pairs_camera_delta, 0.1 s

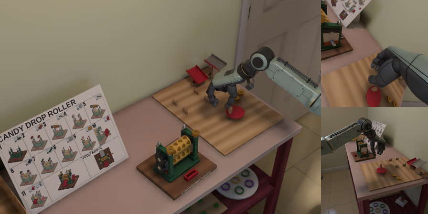R 235 -15 1890, 0 76 65, -92 -26 29, 27, tips 19 33 149, 31 79 150, 8 79 149, -13 49 80. Base. Camera 1358, 0 -75 -66

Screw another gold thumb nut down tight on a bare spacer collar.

position x=+23 y=-16 z=+43 rotation rx=+0.5 ry=-5.6 rz=-4.9 grip=+1 thumb thumb_x=+0 thumb_y=+0 thumb_z=+0 index index_x=+0 index_y=+0 index_z=+0 middle middle_x=+0 middle_y=+0 middle_z=+0 ring ring_x=+0 ring_y=+0 ring_z=+0 | base forward=+0 left=+0 turn_left=+0.0
